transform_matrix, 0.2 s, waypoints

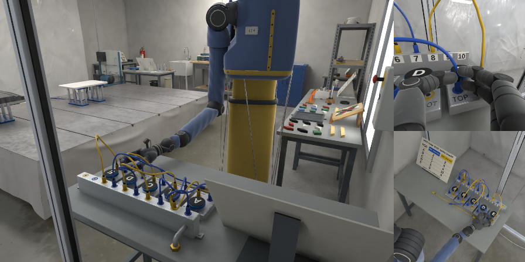R 665 -608 58, 81 -58 -9, -59 -81 -3, 2, tips 0 -15 159, 15 5 160, -15 13 160. Base. Camera 1641 -108 605, -93 -15 -34, -16 99 0
matrix: 0.058 -0.586 0.808 0.665 -0.082 -0.809 -0.582 -0.608 0.995 -0.033 -0.095 0.058; gripper: 0.002; thumb: 0.000 -0.015 0.159; index: 0.015 0.005 0.160; middle: -0.015 0.013 0.160
base: 0.000 0.000 0.000

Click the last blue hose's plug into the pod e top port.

matrix: 0.059 -0.587 0.808 0.664 -0.082 -0.809 -0.582 -0.607 0.995 -0.032 -0.096 0.056; gripper: 0.018; thumb: 0.000 -0.024 0.160; index: 0.015 0.021 0.160; middle: -0.015 0.022 0.160
